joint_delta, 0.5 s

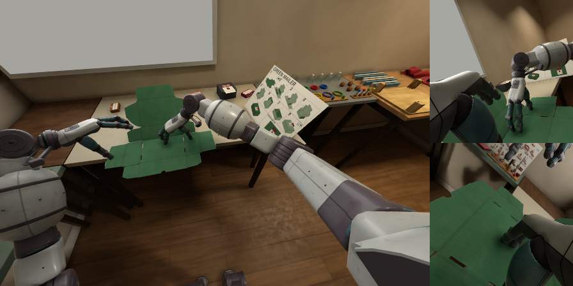R joints 72 18 -58 81 74 -68 -49, 735 99 20, 12 2 -99, -5 100 2, 119, tips 27 -13 151, 33 127 155, 5 131 154. L joints 31 27 19 110 84 -85 -32, 623 310 171, 16 -51 -84, -63 60 -49, 119, tips 22 14 152, 30 -130 153, 6 -131 154. Torso joints 503. Base. Head -10 50. Camera 175 -13 618, 63 -11 -77, -17 -98 0

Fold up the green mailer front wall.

R499497497496497500502489t500504500i496503499m502499500 L274307569586630706155500t500500500i500501500m500500500 T499 B500500500
